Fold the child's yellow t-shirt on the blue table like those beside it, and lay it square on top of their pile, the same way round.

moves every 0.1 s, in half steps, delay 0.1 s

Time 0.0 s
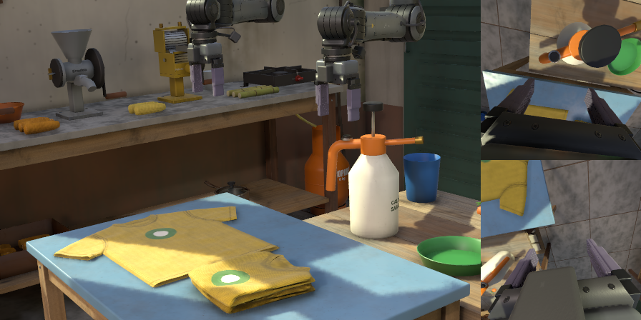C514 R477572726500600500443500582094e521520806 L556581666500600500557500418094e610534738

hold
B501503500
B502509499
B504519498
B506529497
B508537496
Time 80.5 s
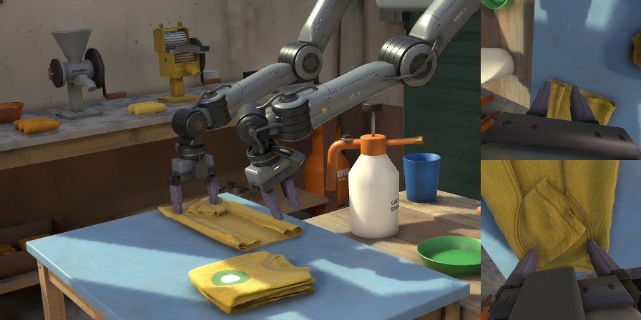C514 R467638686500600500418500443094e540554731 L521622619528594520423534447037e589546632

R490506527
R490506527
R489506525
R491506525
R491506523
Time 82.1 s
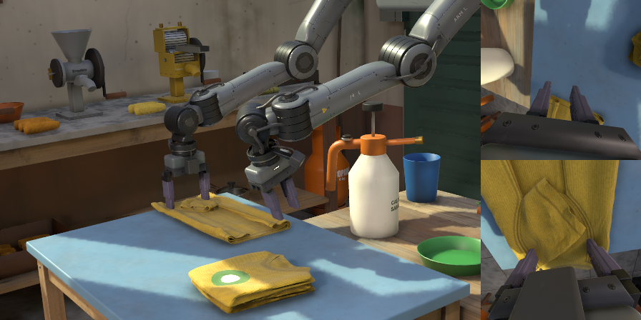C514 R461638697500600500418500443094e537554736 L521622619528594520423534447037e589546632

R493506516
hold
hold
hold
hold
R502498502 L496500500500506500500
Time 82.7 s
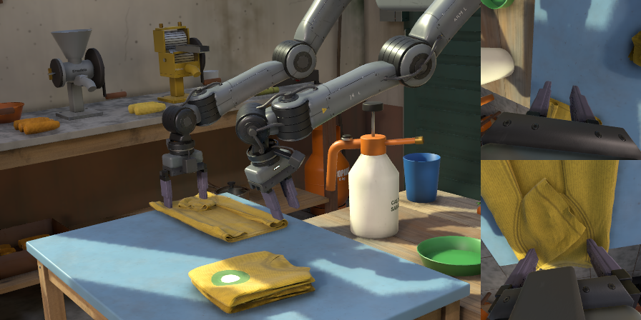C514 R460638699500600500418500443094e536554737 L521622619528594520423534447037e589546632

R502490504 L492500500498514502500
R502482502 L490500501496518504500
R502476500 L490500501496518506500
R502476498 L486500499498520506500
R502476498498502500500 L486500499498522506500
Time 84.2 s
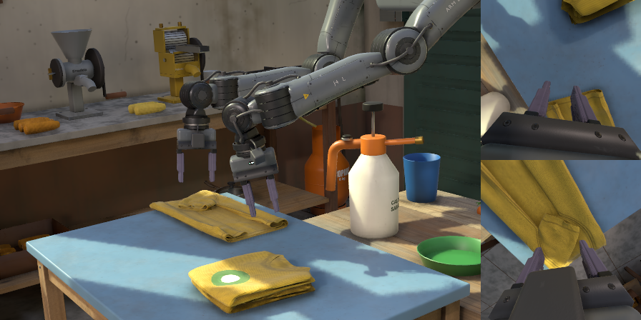C514 R469622691493599486401492487068e556563735 L509622620516599496401516504040e583540629

R536492472488536503500 L478500503494532508500
R534496472488536503493 L476498501494530508500
R530498472488536503500 L476498501496530508500
R531500474488536501493 L478498499496532508500
R533500474488536501500 L480500501495532510500
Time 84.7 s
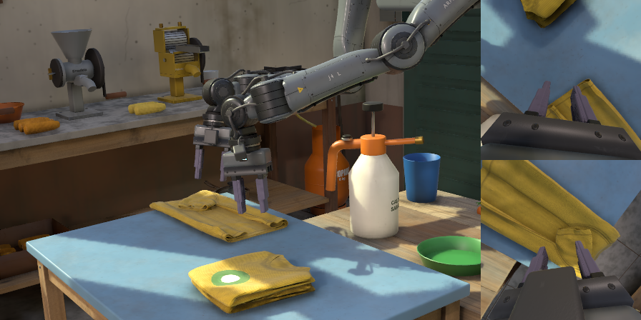C514 R479620683484596478404490527048e571567734 L502621621504599488407508536040e582539628

R533500474488534503494 L478500503497530510500
R533500474488532503500 L480500505496528508500
R529500474490532501500 L478498501496528508500
R529500474490532501500 L480498501496528508500
R529502474490530503500 L480496501496526506500
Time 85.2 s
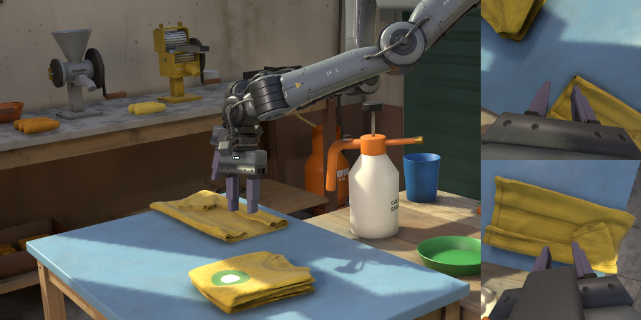C514 R487620676475593474416493554041e579567734 L497621621493599485419503558040e583539626

R529504476490528503500e519502513 L482498503496524506500
R525502477492526502500e511504519 L482498505496524506500
R523502481492524500500e511502511 L484498505496522506500
R523502481492522500500 L486500501498520506500
R521502481492520500500 L490500499498516506500
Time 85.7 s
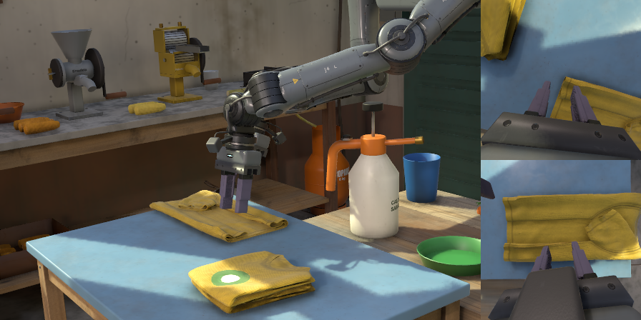C514 R494620670467591474434497575041e584568737 L492620622483597484435501576040e583538625

R517502485494516500500e508500502 L490500501498514504500
R510502491498510502500e500502506 L492500502498510502500
Re498502504
R500500500500500500500
hold
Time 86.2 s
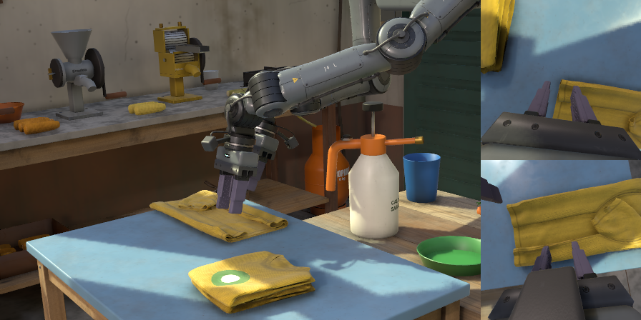C514 R498621667462589475444499583041e586568737 L490620623479597485443501582040e583537624

R502500498 L502500498
R504500492500498500500 L508500492500498500500 B500498497
R509500481500496500500 L513500481500496500500 B500496493
R509498479500496500500 L517500479500496500500 B501496490
R507498482 L513500483 B501497491
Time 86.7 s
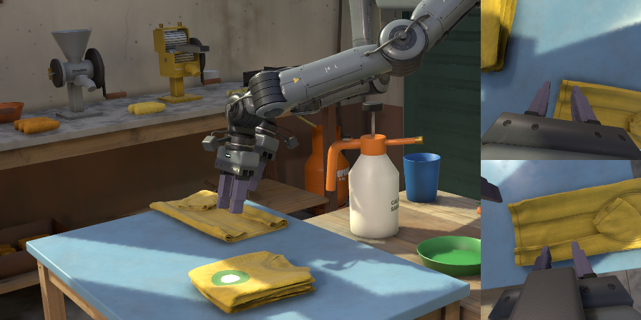C514 R498621666463589475443499582041e586568737 L490620622479596485443501582040e583538623

L507500488500498500500
hold
R502502500
hold
hold
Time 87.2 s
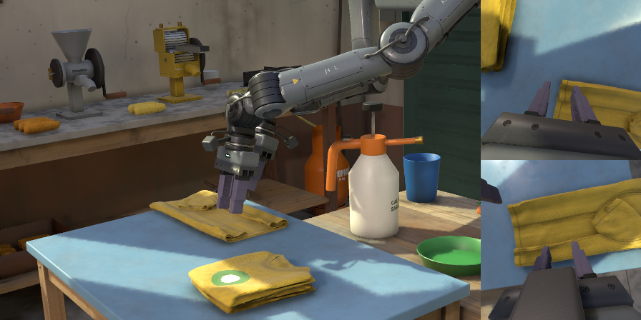C514 R498621667462589475444500583041e585568737 L490620622479597485443501582040e583540622

L500500500
R502500496 L504500496 B500499499
R504500494 L506500492 B500499497
R502500494500498500500 L504500494500498500500
hold
hold
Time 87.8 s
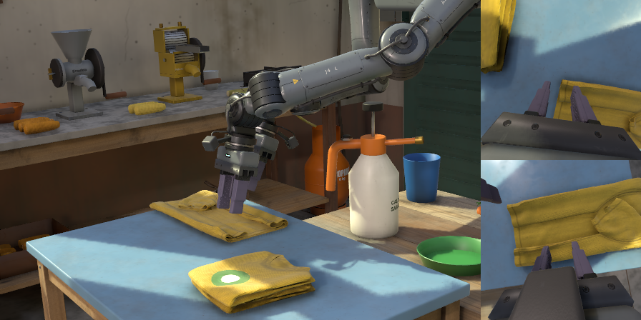C514 R498621666462589475443499582041e585568738 L490620622479596485443500582040e583540622

hold
hold
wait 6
Re487504517
Re478506529
hold
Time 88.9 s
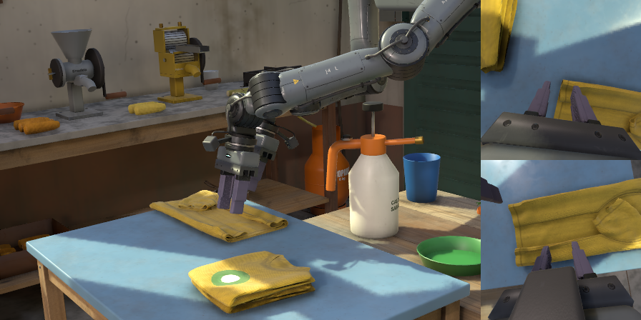C514 R498621666463589475443499582041e584568739 L491620622479596484443501582040e583540622

hold
hold
hold
hold
L502500498
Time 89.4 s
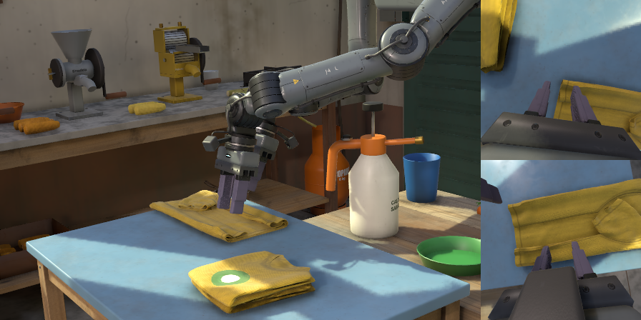C514 R498621666463589475443499582041e582568741 L491620622479596485443501582040e584540622

L506500494 B500499498
L509500487500498500500 B500498495
L513500481500496500500 B501497492
L519500475500494500500 B501495490
L524500467500494500500 B501494487
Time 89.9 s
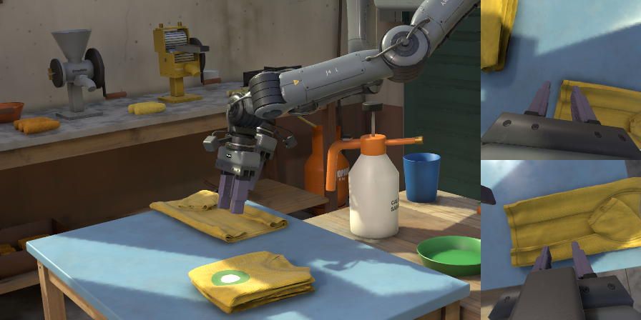C514 R497621669462589475445500583041e582568742 L491620622479596485442500582040e584541621

L528500462500494500500 B501493485
L532502458500494500500 B502493483
L535500454500494500500 B502492481
L537500450500492500500 B502491479
L541502450500490500500 B501490478
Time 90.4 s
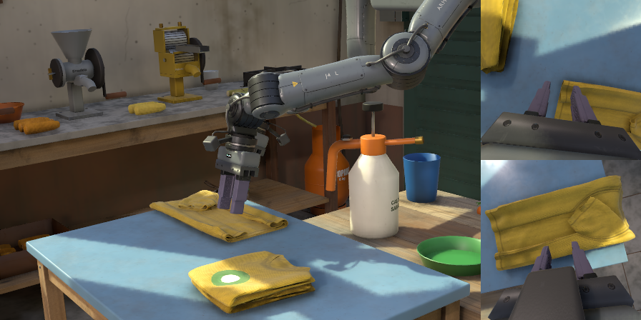C514 R492621680461589478450500587041e582568748 L491620621478596484443500582040e584544618

L541502448500490500500 B501490478
L543500443500490500500 B502490478
L543500443500492498500e541514476 B502490478
L541500446500492498500 B502491478
L539502450500492500500 B502491478
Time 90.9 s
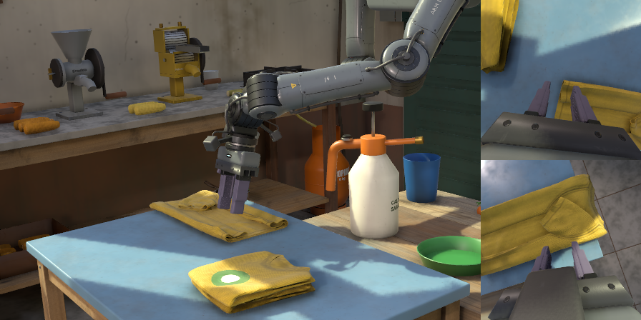C514 R486621698459589482458500591041e583568757 L491620622479597484443501582040e583549618

L539500448500490500500 B501491479
L535498452500492500500 B501491481
L532500460500494500500 B501492483
L528500464500494500500 B502493485
L524500467500494500500 B501495487
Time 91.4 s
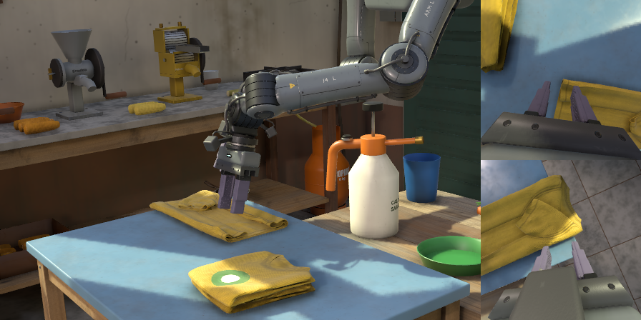C514 R483621710458589484464500593041e583568762 L491620622479596484442501582040e582550617

L518500473500496500500 B501496489
L515500479500496500500 B501496491
L509502487 B501497494
L504500496
hold
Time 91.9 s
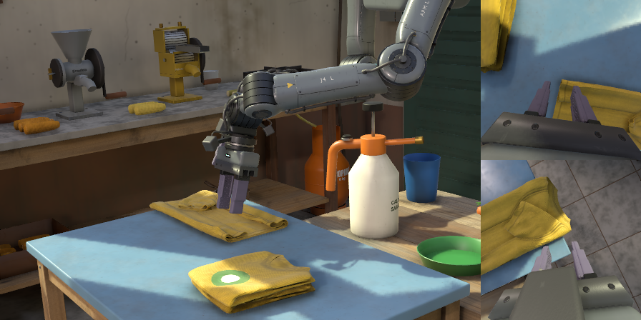C514 R482621717457589486468500595041e584568765 L490620622479596485442500582040e582550617

L502500496
hold
hold
hold
hold
Re496502508
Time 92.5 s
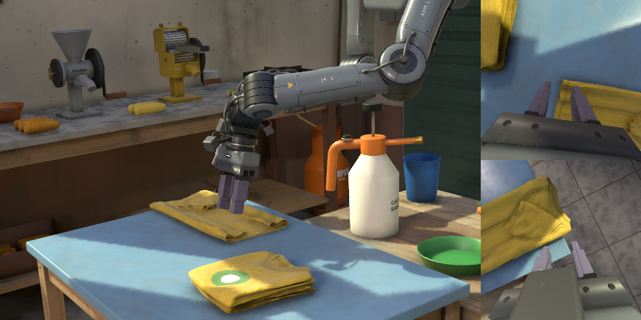C514 R482621716457589486468500595041e584568765 L491620622479596484442501582040e582550617

Re486504533
Re473504556
Re469502560
Re467500556
R500500498e467496550
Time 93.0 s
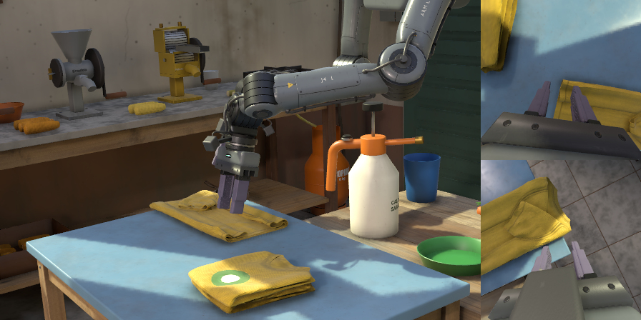C514 R482621716457589486468499595041e579569775 L491620622479596484442500582040e582550617

Re465494546
Re464492542
Re464488540
Re460486536
Re458484533
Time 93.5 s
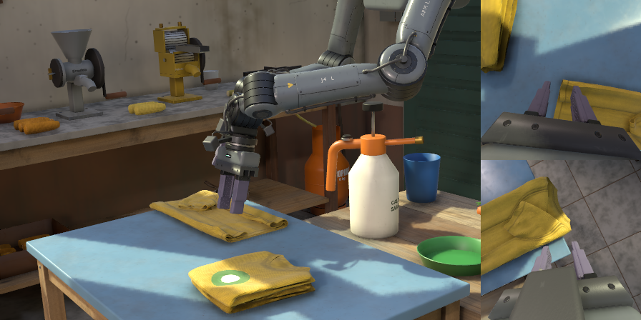C514 R482621716457589486468499595041e569567789 L491620622479596484442500582040e582550617

Re456482531
Re453478527
R502500496e457480521
R507500484500498498500e474488504 L498502502
R512500469500496498500 L496502504
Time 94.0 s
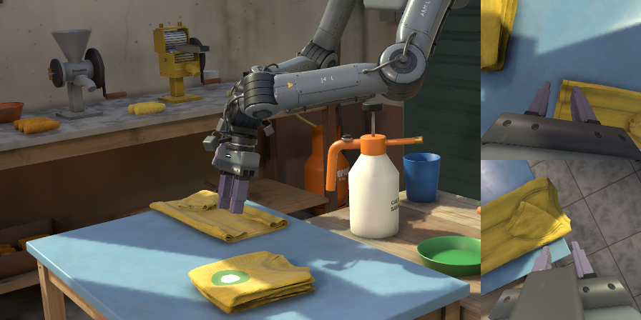C514 R482621716457589486468499595041e556562797 L491620622479596484442500582040e582550617

R518500459498494500500 L496502506
R518500457498494500500 L496504506
R517500455500492500500 L496506508
R521500449500492500500 L494506508
R523500445500492500500 L494506508
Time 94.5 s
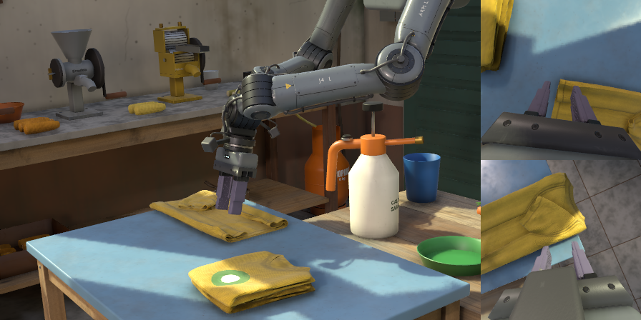C514 R486621705458589483462500593041e554561792 L490621624479596484442501582040e581550618

R525500442500492500500 L494506508
R525502440500490500500 L494506508
R526502438500490500500 L494508508
R526500436500490500500 L494508506
R528500436500490500500 L496508506
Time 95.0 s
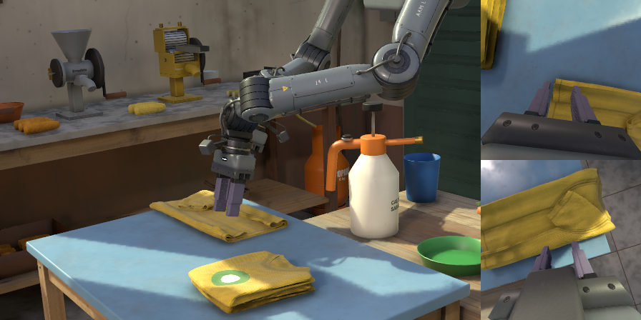C514 R493621688460589480454499589041e551561779 L488624626479596484442501582040e579550620

R528500436498492500500 L496508506
R530502436498490500500 L496510506502502500500
R530502436500490500500 L496510504
R530502436500490500500 L498510502500500500500
R532504436500492500500e495488450 L498510504
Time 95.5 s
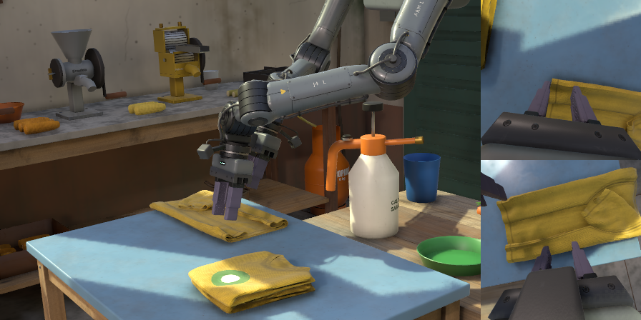C514 R500621672461589476447500585041e550560769 L487626627479597485443500582040e578550620

R532504438500494500500e497486446 L498510504
R530506438e503486444 L496510504
R531508440 L498510502
R527510448 L500510502
R522514459e503484456 L500510502
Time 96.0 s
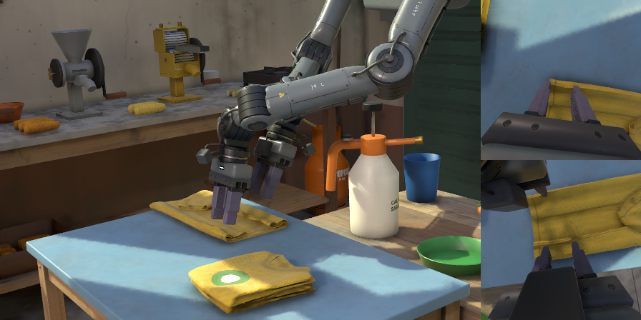C514 R508623654462589474443500582041e550556754 L486629628479597485443500582040e577550621

R516518469e502486464 L498510502
R511520479 L498508502
R509528487 L500508500
R506530492e503490480 L500506500
R502518496e497492488 L500502500
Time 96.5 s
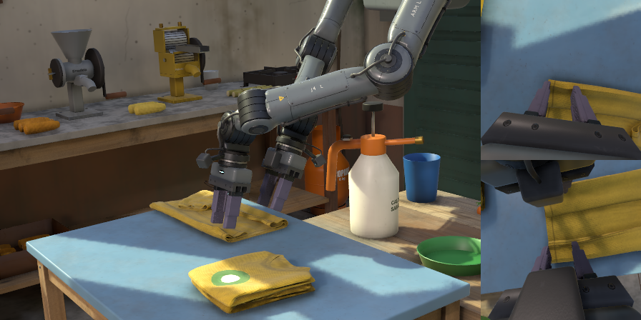C514 R513629646462589474443500582041e552553745 L486631629479597485443500582040e577550622

L498500500
hold
hold
R500506500 L500504500
R500510500 L500510500
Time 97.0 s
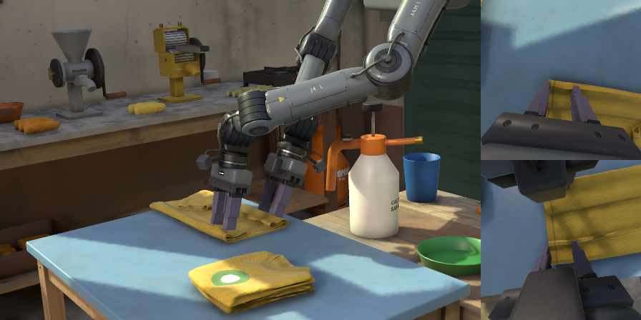C514 R513631646463589474443500582041e551552743 L486632629479597485443500582040e577550622

R502512502e494494494 L500514502
R502514502e492492494 L500514502
R498514502e494494494 L500512500
R500510500e498494494 L500510500
Re498496496
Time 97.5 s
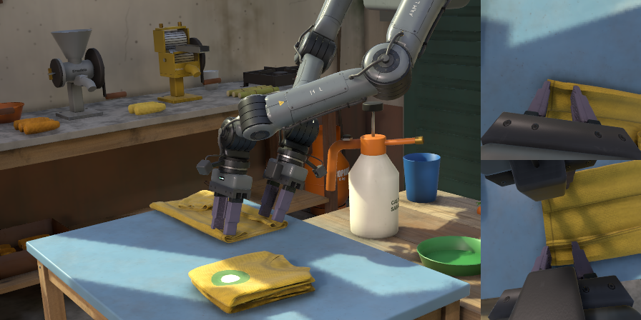C514 R513635646462589474443500582041e550550742 L486635629479597485443500582040e576550622

R500502500
hold
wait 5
R500502500 L500502500
R500504500 L500506500
R500504500 L500506500
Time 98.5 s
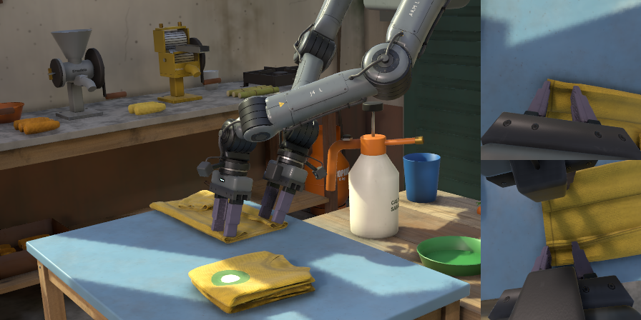C514 R513635646463589474443500582041e550550741 L486636629479597485443500582040e576550622

R500504502 L500506500
R500504502 L500506500
R500504502
R502504500 L500504500
R502504500
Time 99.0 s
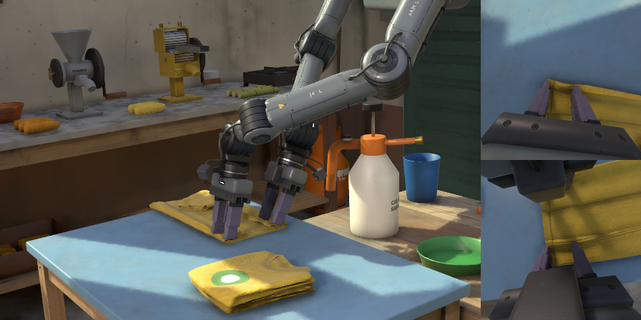C514 R513636646463589474443500582041e551550741 L486637629479597485443500582040e576550623

R500504500 L500504500
R500504500 L502506500
R500504500
hold
hold
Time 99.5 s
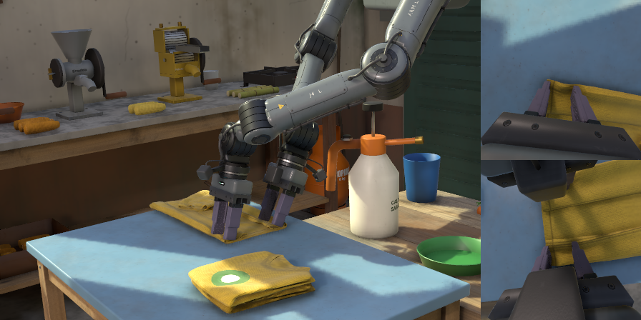C514 R513637646462589474443500582041e551550740 L486637629479597485443500582040e576550623

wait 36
R502504502 L502506502
R502506502
L502508500
R502506502500500500492 L502508500500502500493
hold
hold
L502506502502498500504
R500504502
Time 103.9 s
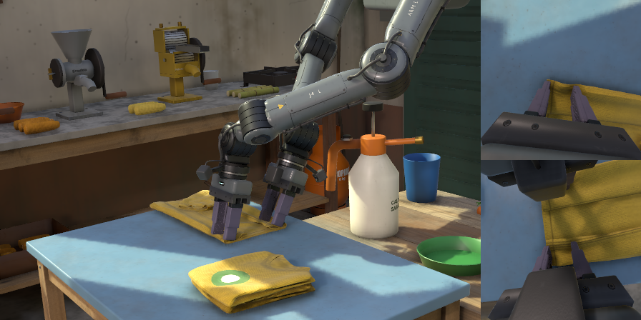C514 R513637646462589474443500582033e551550740 L486637629479597485443500582034e576550623

R500504504 L502508502500500500500
R500506504500500500495 L502508502500502500495
hold
R500506504 L504506502500500500494
hold
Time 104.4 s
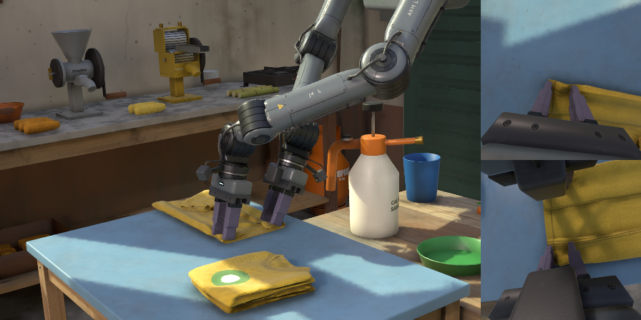C514 R513637646462589473443500582028e551550741 L486637629479597485444500583034e575550623

hold
L502508502
R500508504502502500494 L502508502500500500494
hold
R500506504502500500494
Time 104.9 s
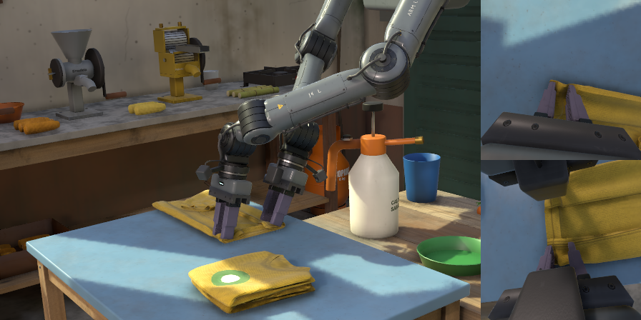C514 R513637646462589474443500582028e551550740 L486637629479597485443500583022e575550623

hold
hold
hold
R500506504500500500493 L504506502502500500494
hold
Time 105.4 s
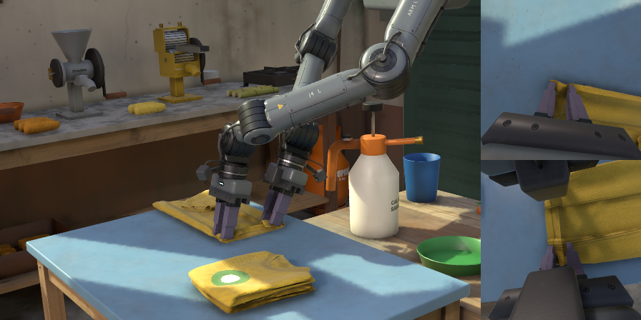C514 R513637646462589474443500582017e551550740 L486637629479597485444500583022e575550623

L504508502
hold
L504508502
hold
R500506506502500500495 L504508502500500500493
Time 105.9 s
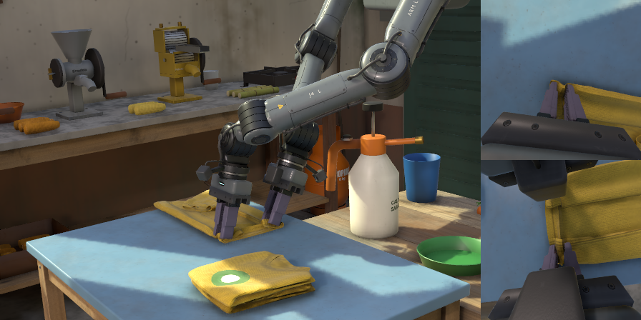C514 R513637646462589474443500582016e551550740 L486637629478597486444500583017e575550623

hold
hold
R502506504
hold
R502508504
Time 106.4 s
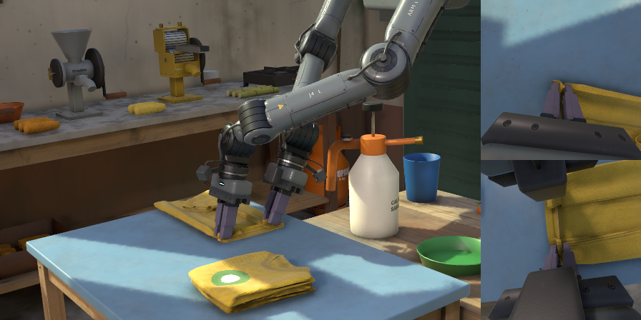C514 R513637646462589474443500582011e551550740 L486637629478597486444500583011e576550623

R502506504500500498494 L504508502500498500494
R502506504500500498494 L504508502500498500494
L504508502500500500494
hold
L504510502
R500508506502500500490
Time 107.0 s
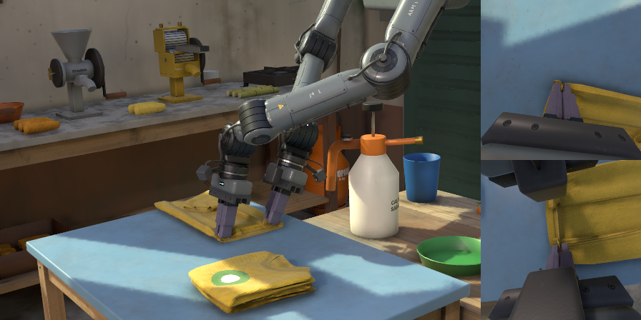C514 R513637646463589473443501582006e551550740 L486637629478596485443500582005e576550623

L504508502500500498490
hold
hold
R502506504
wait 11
R502504506 L504506502
